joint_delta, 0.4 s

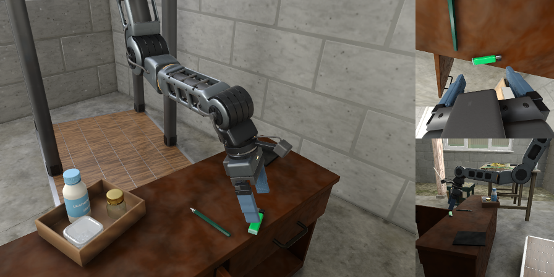R joints -8 16 4 78 11 -77 144, 878 94 68, 29 22 -93, -63 78 -1, 94. Torso joints 185. Camera 1263 -293 528, -73 47 -50, 51 86 5

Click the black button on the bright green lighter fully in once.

R496517502468503520510500
